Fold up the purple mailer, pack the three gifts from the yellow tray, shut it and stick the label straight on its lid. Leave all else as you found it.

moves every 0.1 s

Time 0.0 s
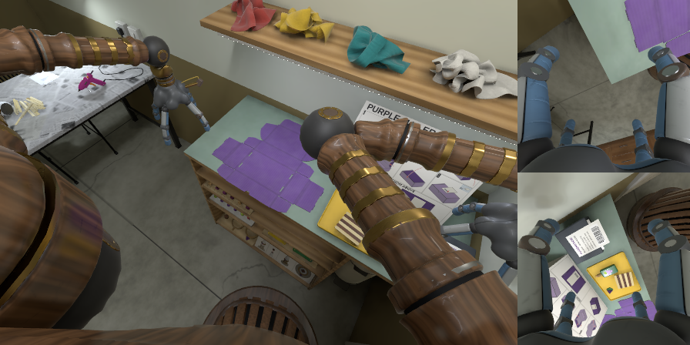C556 R630643291500600500404500529195t500390679i609500679m500609679r391500679e537586333 L425661423500600500596500471195t500610679i610500679m500390679r390500679e371552342 E517556

R501500499 L501499498t500499500i499500500m500501500r501500500
R501499499t500506500i494500500m500494500r506500500e498496500 L512500493503511499500t500494500i494500500m500506500r506500500
R501497498t500512500i489500500m500489500r511500500e498488502 L530502484508529498500t500488500i488500500m500512500r512500500
R501496498t500511500i489500500m500489500r511500500e497488502 L541503478511539497500t500489500i488500500m500512500r512500500
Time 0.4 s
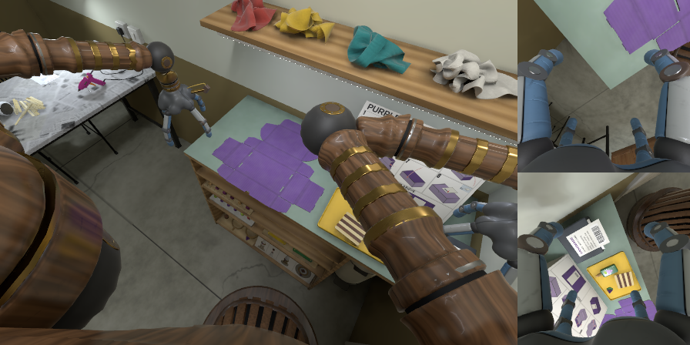C556 R631642291500600500404500529181t500400679i601500679m500601679r399500679e538583333 L434662419503600507584501445181t500600679i600500679m500400679r400500679e369551340 E517556

Rt500508500i489500500m500489500r511500500 L544504476512541496500t500492500i489500500m500511500r511500500
Rt500506500i489500500m500489500r511500500 L543504477512542496500t500495500i489500500m500511500r511500500e492511493
R500500499t500505500i489500500m500489500r511500500 L542505478511542496500t500495500i489500500m500511500r511500500e494510495
Rt500506500i489500500m500489500r511500500 L543505479511542495500t500494500i489500500m500511500r511500500e496513497
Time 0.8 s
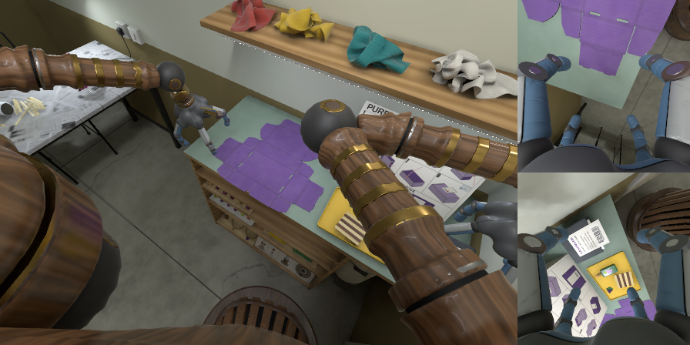C556 R630642291500600500404500529160t500408679i587500679m500587679r413500679e537582334 L453664410517597518534512407160t500592679i587500679m500413679r413500679e366554337 E517556

Rt500507500i489500500m500489500r511500500 L543505479511541495500t500492500i489500500m500511500r511500500e498516499
Rt500508500i489500500m500489500r511500500 L543504479511541496500t500492500i489500500m500511500r511500500e501516502
Rt500508500i489500500m500489500r511500500 L543504479511542496500t500492500i488500500m500512500r512500500e504516505
Rt500508500i489500500m500489500r511500500 L543504479511542495500t500491500i488500500m500512500r512500500e505516507
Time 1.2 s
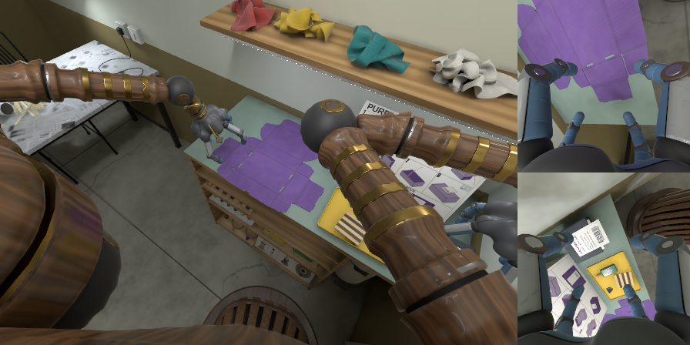C556 R630642291500600500404500529137t500418679i574500679m500574679r426500679e537582334 L472666401535592517473528408136t500582679i573500679m500427679r427500679e366560338 E517556

Rt500509500i489500500m500489500r511500500 L543504479511541495500t500491500i488500500m500512500r512500500e507517508
Rt500509500i488500500m500488500r512500500 L542504479511541496500t500491500i488500500m500512500r512500500e511520511
Rt500509500i488500500m500488500r512500500 L541504480511541496500t500491500i488500500m500512500r512500500e514521513
Rt500510500i488500500m500488500r512500500 L532503485509531496500t500489500i488500500m500512500r512500500e512515511
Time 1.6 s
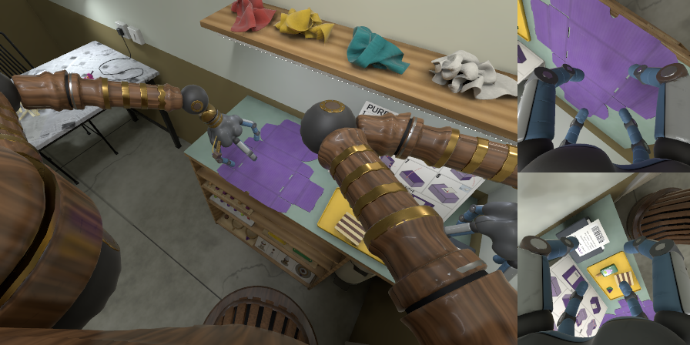C556 R630642291500600500404500529111t500429679i560500679m500560679r440500679e537582334 L491669392548587506428543445110t500570679i559500679m500441679r441500679e370567342 E517556

Rt500511500i487500500m500487500r513500500 L515502492504514498500t500488500i488500500m500512500r512500500e507509506
Rt500512500i487500500m500487500r513500500 L503499497t500488500i487500500m500513500r513500500
Rt500512500i487500500m500487500r513500500 Lt500488500i487500500m500513500r513500500
Rt500513500i487500500m500487500r513500500 Lt500487500i487500500m500513500r513500500
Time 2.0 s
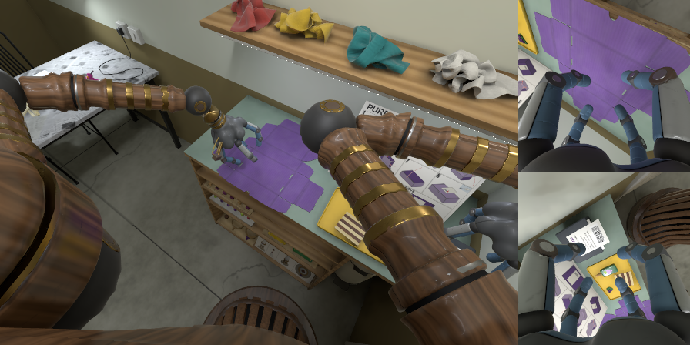C556 R630642291500600500404500529081t500444679i545500679m500545679r455500679e537582334 L493669391549587505425545451079t500555679i544500679m500456679r456500679e372569343 E517556

Rt500513499i487500499m500487499r513500499 Lt500487500i487500500m500513500r513500500
Rt500513499i486500499m500486499r514500499 Lt500487500i487500500m500513500r513500500
R502500498t500513500i488500500m500488500r512500500 L502499498t500487499i494500499m500506499r506500499
Rt500512500i495500500m500495500r505500500 Lt500487499i493500499m500507499r507500499
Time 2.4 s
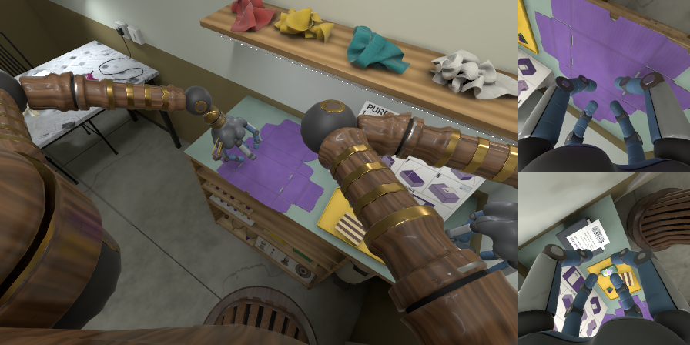C556 R631642291500600500404500529049t500461679i530500679m500530679r470500679e537582334 L493669391549587505425545451049t500538679i531500679m500469679r469500679e372569343 E517556

Rt500512500i496500500m500496500r504500500 Lt500488500
R501500498t500502499i494500498m500494498r506500498 Lt500495498i489500496m500511496r511500496
Rt500510495i481500491m500481491r519500491 Lt500499500i499500500m500501500r501500500
Rt500504500i500500501m500500501r500500501 Lt500499500i501500500m500499500r499500500 E498500
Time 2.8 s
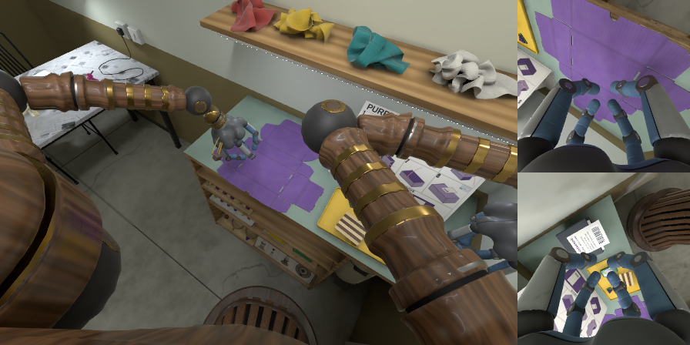C556 R631642291500600500404500529027t500472676i518500675m500518675r482500675e538582334 L493669391549587505426545451036t500530678i525500677m500475677r475500677e372569343 E517556

Rt500501501i505500502m500505502r495500502 Lt500489496i488500494m500512494r512500494 E481501
Rt500499503 Lt500479489i472500483m500528483r528500483 E453503
Rt500505498i493500496m500493496r507500496 Lt500475485i466500477m500534477r534500477 E426505
Rt500515492i477500487m500477487r523500487 Lt500484491i477500485m500523485r523500485 E414506
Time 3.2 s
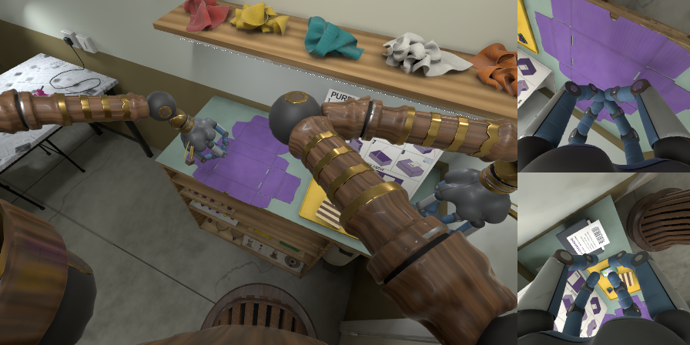C556 R616642316500600500400500509027t500475677i521500676m500521676r479500676e516582339 L460668386547587515437545436003t500514670i509502668m500491669r491502668e352568314 E505556

Rt500523486i466500478m500466478r534500478 Li483498489m500518488r517498489 E425505
Rt500517489i476500483m500476483r524500483 Li484499489m501517488r516499489
Rt500509495i485502490m500484489r515502490 Lt500489493
Rt500508495i486501490m501485489r514501490 Li484500488r516500488
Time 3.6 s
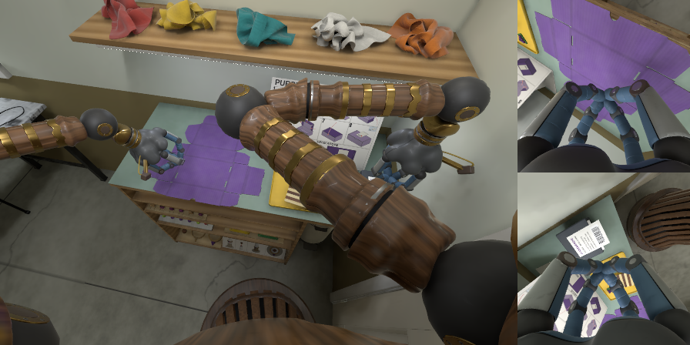C557 R597642338500600500401500488004t500486671i509498669m500509669r491498669e494581340 L430668375543587524452545425003t500513671i509502669m500491669r491502669e338568282 E493557

Lm500516488
Li485501488r515501488
Ri487500490m500486490r513500490
Lt500490493m499515488
Rt500486508i521500510m500520510r479500510 Lt500516507i522501510m499478510r478501510 B500501499
Rm499521510 Li522502510r478502510 B499505496
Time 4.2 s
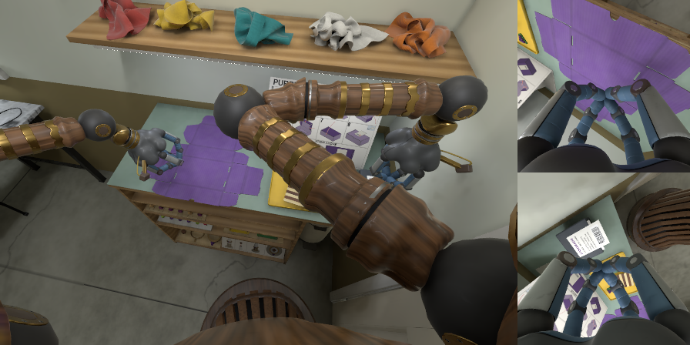C557 R596642339500600500401500488016t500480675i516498673m500516674r484498673e493581340 L429668374543587525452545425017t500520674i516503673m499484673r484503673e338568281 E493557

Ri519500509m499519508 B499513492
Rr492500503 Li508500503m500492503r492500503 B498522487
Rt500499500i502501501m500502501 Lt500501501i502499501r498499501 B497530481
Rr500501500 Lt500499500i500498500m500501500r500498500 B497537476
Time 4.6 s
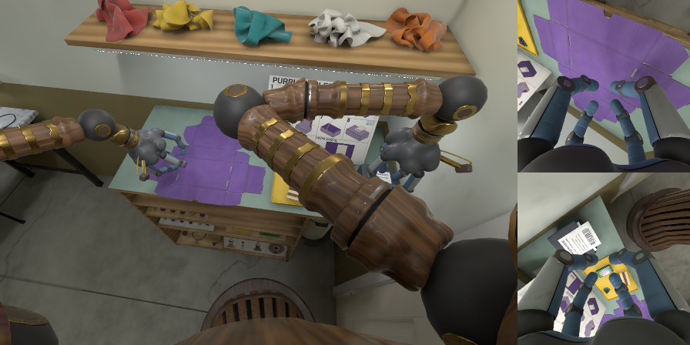C557 R596642339500600500401500488038t500472679i529498679m499529679r471498679e494581340 L429668374543587525452545425040t500529679i530503679m499470679r470503679e339568280 E493557

Rm501499500 Lt500499500i499498500r501498500 B497543473
Ri499501500 Lt500499500 B497548469
Rt500501500r501501500 Lm501501500 B496552466
Rm500499500 Lr501499500 B496555464
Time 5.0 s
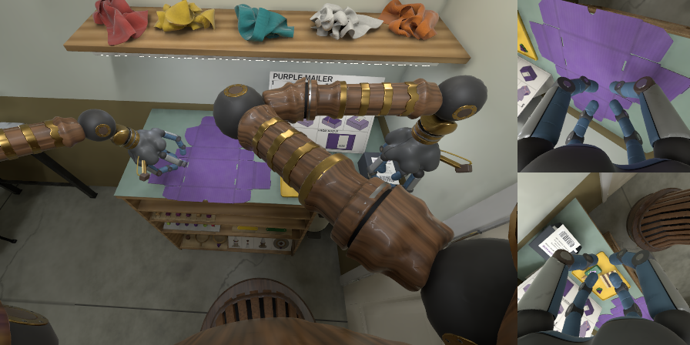C557 R596642339500600500401500488037t500472679i528499679m500529679r472499679e494581341 L429668374543587525452545425037t500528679i529501678m500471679r471501678e340568280 E493557

Ri499501500m500498500r501501500 Li499499500 B496558463
Lt500499500m500501500 B496559463
Rm500499500 Lr501499500 B496558463
Lm500501500 B496556464
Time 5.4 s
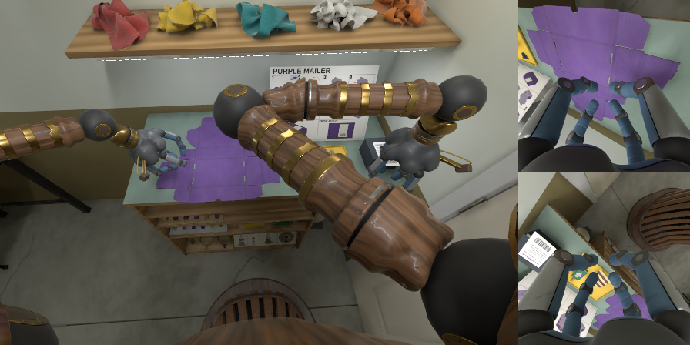C557 R596641339500600500401500488035t500473679i528500679m500527679r472500679e495581341 L429668375543587525452545425036t500527679i528501678m500472679r472500679e341568280 E493557

B496553466
B497548469
L502498499 B497543472
B497538475
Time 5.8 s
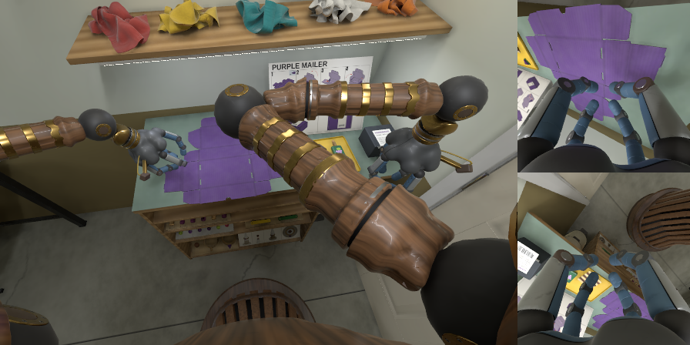C557 R597642339500600500401500488035t500473679i528500679m500527679r472500679e495581341 L430668374543587525452545425035t500527679i528501678m500472679r473500678e340568280 E493557

B497531480
B498523485
B499515490
B499507495
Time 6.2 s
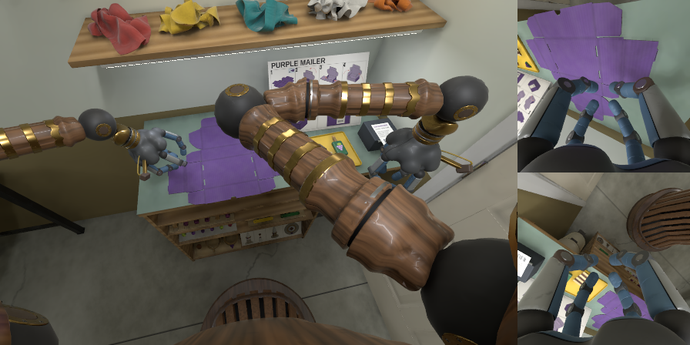C557 R597641339500600500401500488035t500473679i528500679m500527679r472500679e495581341 L430668374543587525452545425035t500527679i528501678m500472679r473500678e340568282 E493557

hold
hold
hold
hold
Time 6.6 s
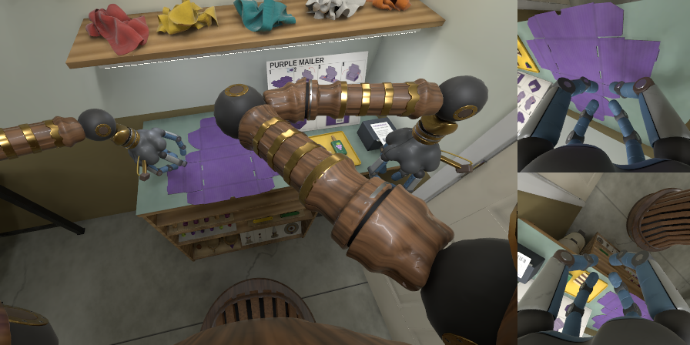C557 R596642339500600500401500488035t500473679i528500679m500527679r472500679e493581340 L429668374543587525452545425035t500527679i528501678m500472679r473500678e338568281 E493557

hold
hold
hold
hold
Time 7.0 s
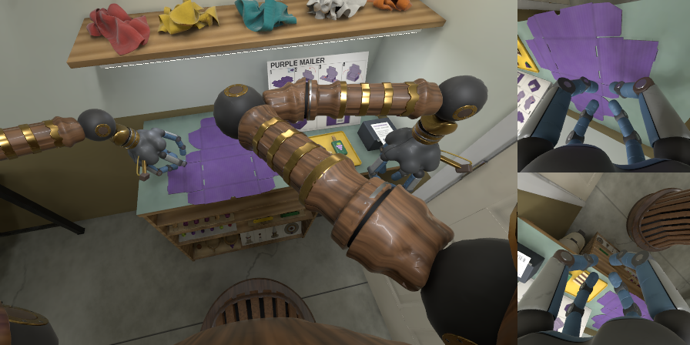C557 R596642339500600500401500488035t500473679i528500679m500527679r472500679e494581340 L429668374543587525452545425035t500527679i528501678m500472679r473500678e338568281 E493557

R512484515495492488500
R521466531491483475500 L501499499
R520458538490482468500
R518456537492484465500
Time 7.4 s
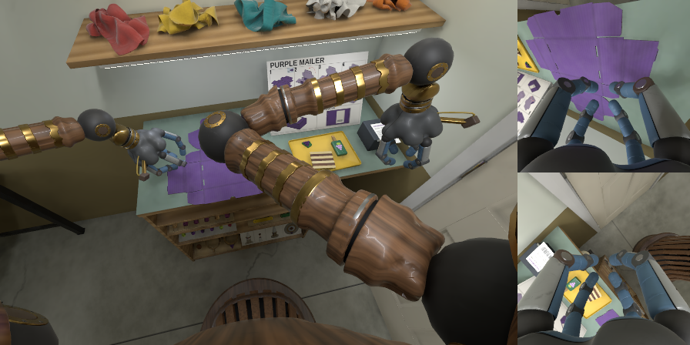C557 R605627351537593492412532465035t500473679i527500679m500527679r472500679e486590331 L429668374543587525452545425035t500527679i528501678m500472679r473500678e338568281 E493557

R516455537493485464500e487555461
R516456536494485463500
R516456535495486462500
R515456534495487461500
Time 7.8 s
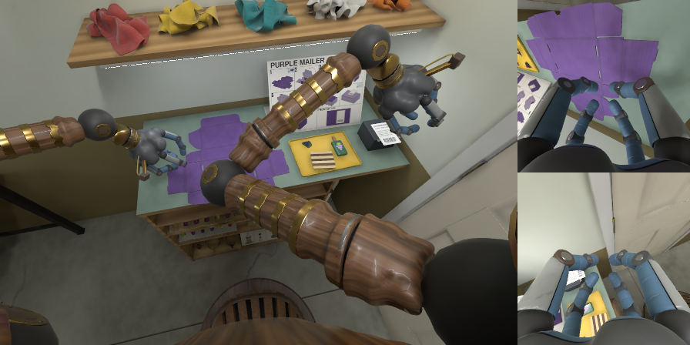C557 R613606367580559497449566445035t500473679i527500679m500527679r472500679e484612316 L429668374543587525452545425035t500527679i528501678m500472679r473500678e338568281 E493557

R514456534495487460500
R513456534496488460500
R512458532496488460500
R512460531495488460500
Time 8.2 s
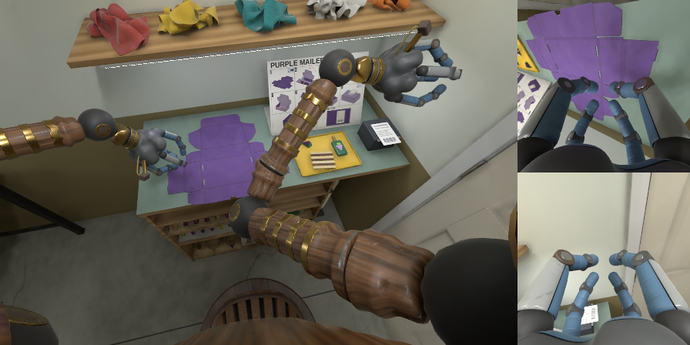C557 R619586382599506510502576435035t500473679i527500679m500527679r472500679e498638306 L429668374543587525452545425035t500527679i528501678m500472679r473500678e338568281 E493557

R512460530494488460500
R511460528494487459500
R509464525493486460500
R506468522491486462500
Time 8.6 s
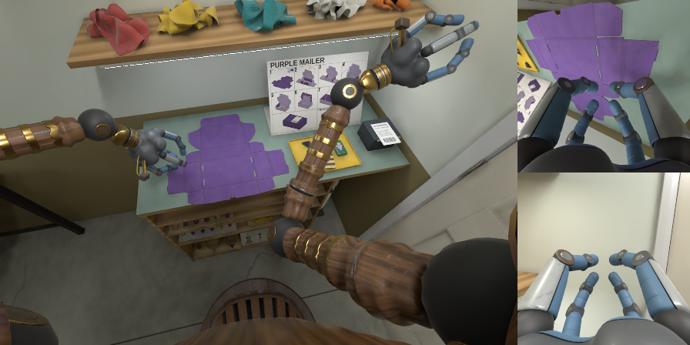C557 R622567395584454529552553433035t500473679i527500679m500527679r472500679e523657298 L429668374543587525452545425035t500527679i528501678m500472679r473500678e338568281 E493557

R503472517490486464500
R499475512489486467500e554521481
R497483508489488474500
R496490504491491482500
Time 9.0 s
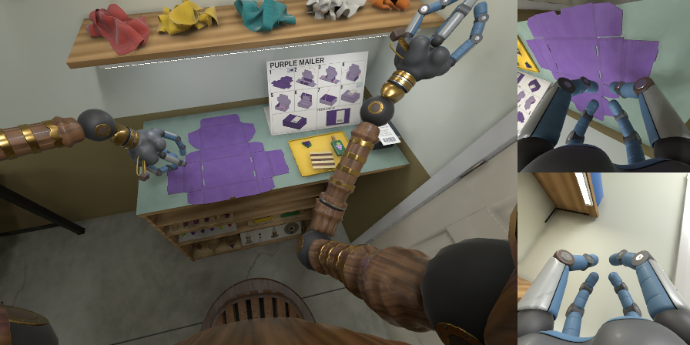C557 R620557401553431549578516439035t500473679i527500679m500527679r472500679e543666292 L429668374543587525452545425035t500527679i528501678m500472679r473500678e338568281 E493557

R496492500493493485500
R495493499494494487500
R495495498495495490500
R494496497495496492500
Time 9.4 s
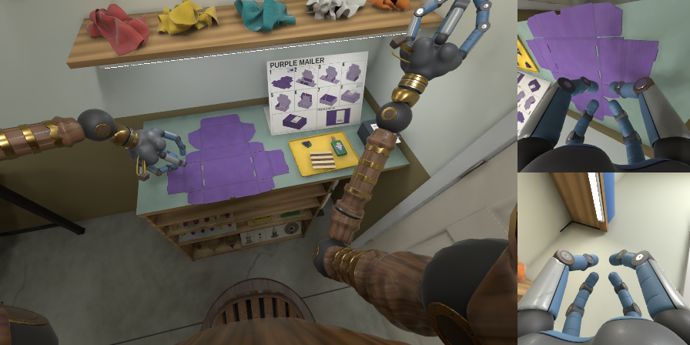C557 R616554402537428559583498445035t500473679i527500679m500527679r472500679e555669287 L429668374543587525452545425035t500527679i528501678m500472679r473500678e338568281 E493557

R493496497496496492500
R492495497497496493500
R491497496497497494500
R491497496498497495500
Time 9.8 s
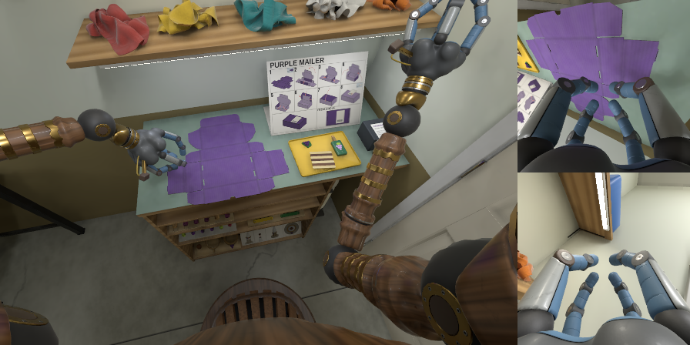C557 R612553402528428564585487449035t500473679i527500679m500527679r472500679e562670283 L429668374543587525452545425035t500527679i528501678m500472679r473500678e338568281 E493557

R490497496499497495500
R491497496499498495500
R490497496499498495500
R490497497499498496500
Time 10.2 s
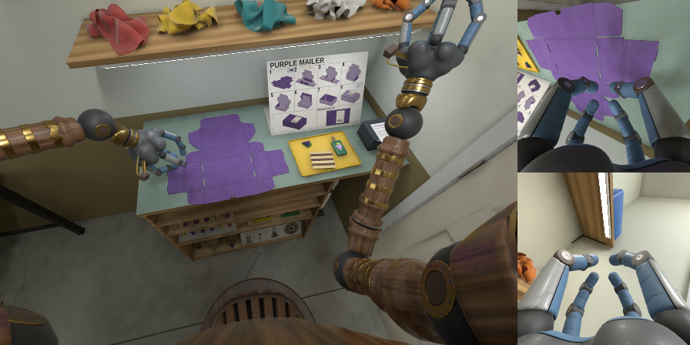C557 R608552401521428566585481452035t500473679i527500679m500527679r472500679e569671279 L429668374543587525452545425035t500527679i528501678m500472679r473500678e338568281 E493557

R490497497499497497500
R489496497499497496500
R490497497499497496500
R490497497499497496500
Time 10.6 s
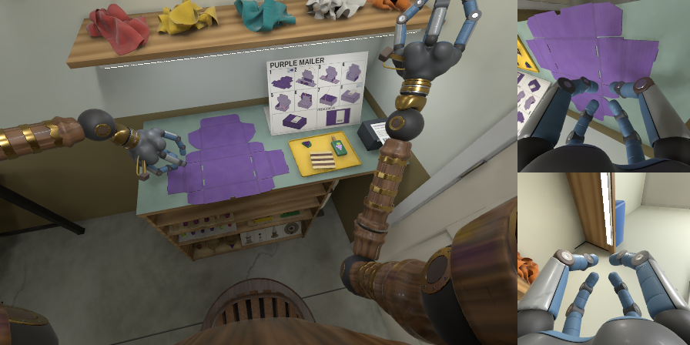C557 R603552400514428568586475455035t500473679i527500679m500527679r472500679e573671276 L429668374543587525452545425035t500527679i528501678m500472679r473500678e338568281 E493557

R490497497499497496500
R489498497498497495500
R488498497498496495500
R488498497497495494500e515498497
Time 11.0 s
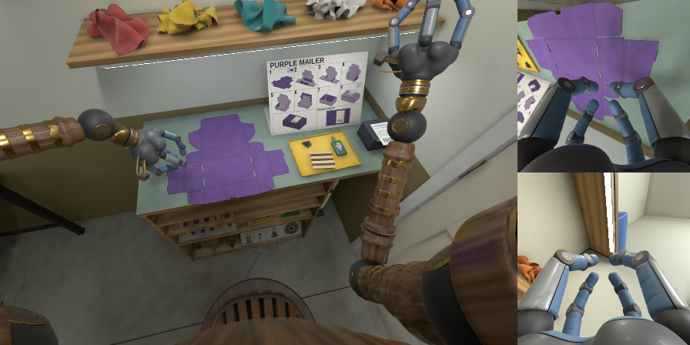C557 R597551400506429570586468460035t500473679i527500679m500527679r472500679e579671274 L429668375543587525452545425035t500527679i528501678m500472679r473500678e338568281 E493557

R487501498494494492500e515498496
R486503498492493490500e515498496
R484507497490491488500
R480513496487487484500
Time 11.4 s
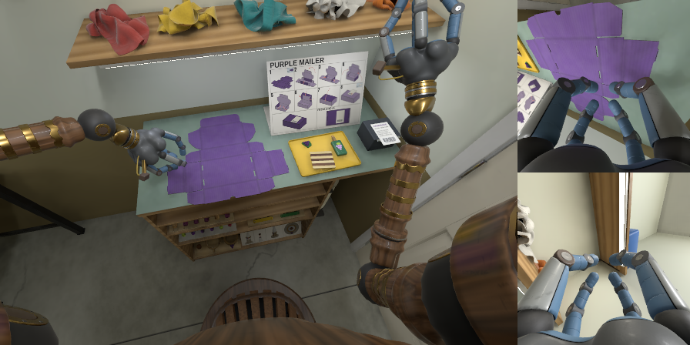C557 R589554399487440579583450476035t500473679i527500679m500527679r472500679e584670271 L429668375543587525452545425035t500527679i528501678m500472679r473500678e338568281 E493557

R476521495485484480500
R472528494484483477500
R470534493483482475500
R468539492482481474500e547483504
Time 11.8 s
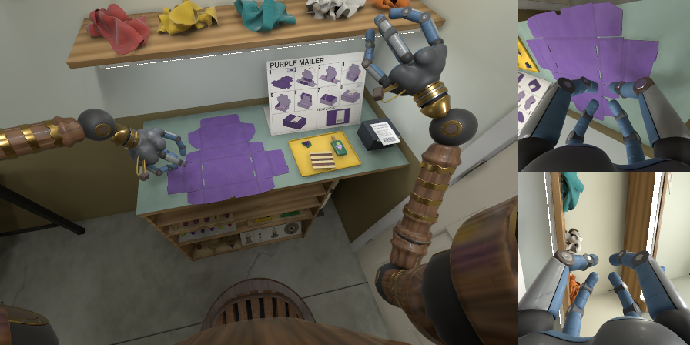C557 R574569397451470582563423510035t500473679i527500679m500527679r472500679e595667270 L429668375543587525452545425035t500527679i528501678m500472679r473500678e338568281 E493557

R468544491482480474500e550479506
R468548490482481475500e549476509
R469550488483481475500
R470552486483481475500
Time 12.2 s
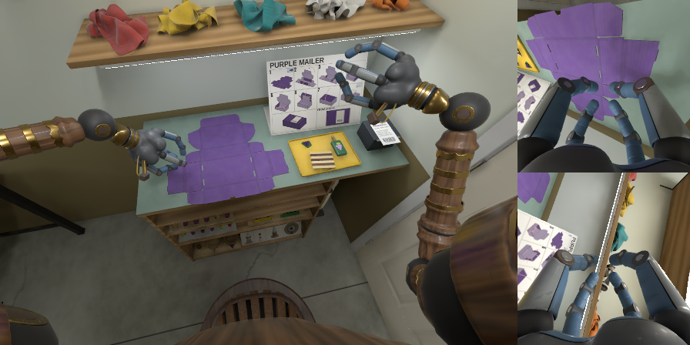C557 R559592392426512567525413543035t500473679i527500679m500527679r472500679e612660272 L429668375543587525452545425035t500527679i528501678m500472679r473500678e338568282 E493557

R470553485483482476500e539473518
R470554484484482477500e534473520
R472555483485482478500e527474523
R472555482486483479500e521476526
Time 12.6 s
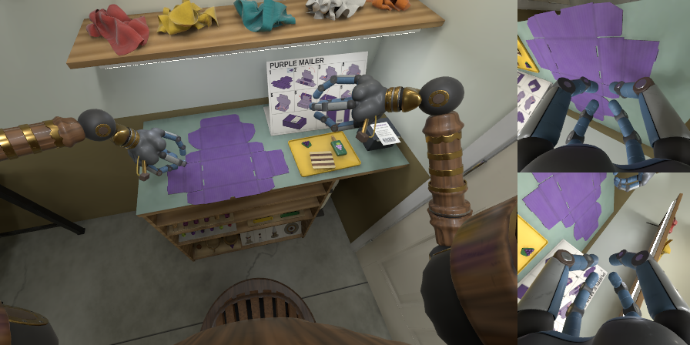C557 R546618384423550539483424563035t500473679i527500679m500527679r472500679e625650279 L429668375543587525452545425035t500527679i528501678m500472679r473500678e338568281 E493557

R472555481486483480500
R473555479486483480500
R473556479488483480500
R473557478489483481500e501484533
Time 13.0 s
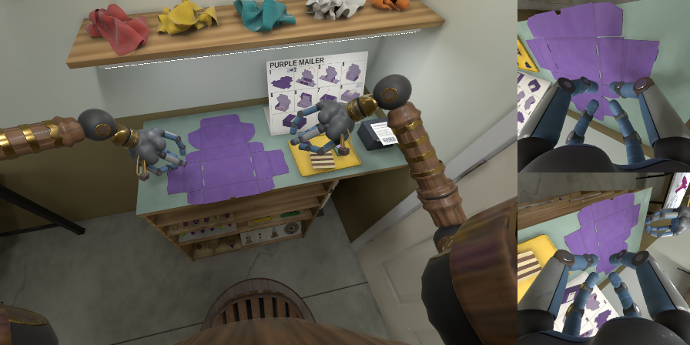C557 R534644374435575509447447566035t500473679i527500679m500527679r472500679e628643290 L429668374543587525452545425035t500527679i528501678m500472679r473500678e338568281 E493557

R474557477489484482500e497485533
R475556476490484482500
R481545480493487485500
R491522489497493492500
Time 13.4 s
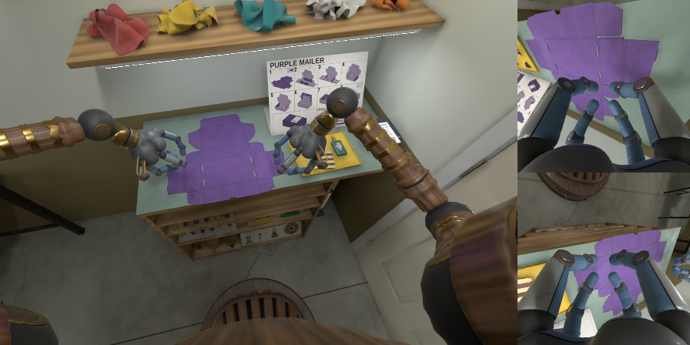C557 R525667365454588486424470558035t500473679i527500679m500527679r472500679e626639302 L429668374543587525452545425035t500527679i528501678m500472679r473500678e338568281 E493557

R499504496
hold
hold
hold
hold
